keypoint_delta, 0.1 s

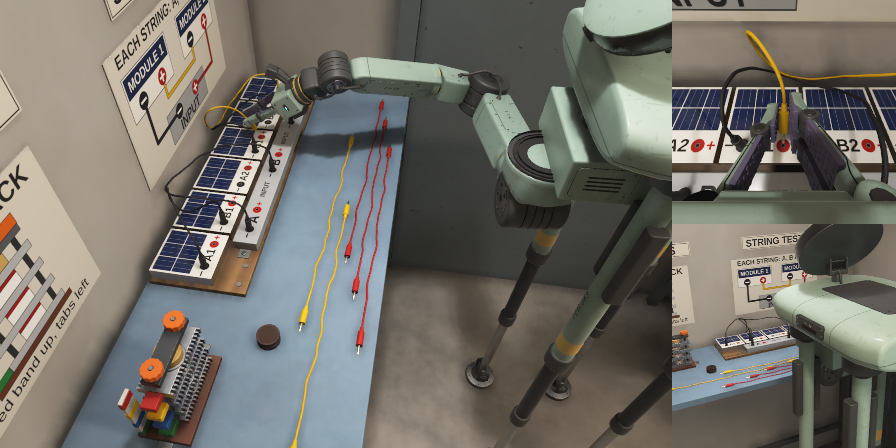R -205 717 1005, -81 57 14, 17 0 98, 11. Camera 806, 0 74 68, 100 1 0

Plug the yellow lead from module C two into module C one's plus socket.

R502507499501500504499500496
